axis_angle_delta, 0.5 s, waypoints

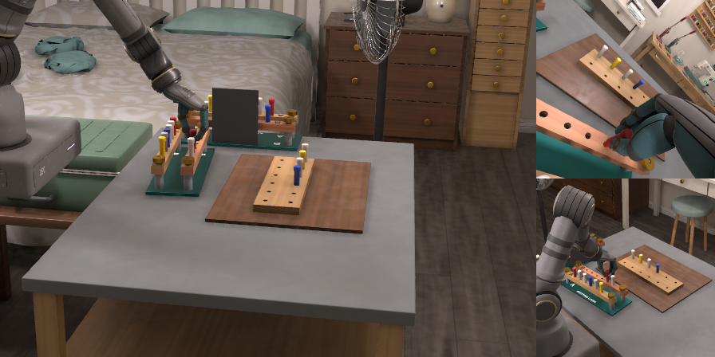R 424 173 99, 0 0 -100, 98 -20 0, 4, tips 13 31 104, 17 48 105, 3 45 105. Base. Camera 834 -1588 662, -13 93 -34, 99 15 2

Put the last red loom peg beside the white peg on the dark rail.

position: -0.1 0.0 -0.9; rotation: -0.09 0.95 -0.28 0.1; gripper: 0.0; thumb: 0.1 1.0 -0.3; index: 0.0 -0.7 -0.3; middle: 0.1 -0.3 -0.1
base: 0.0 0.0 0.0
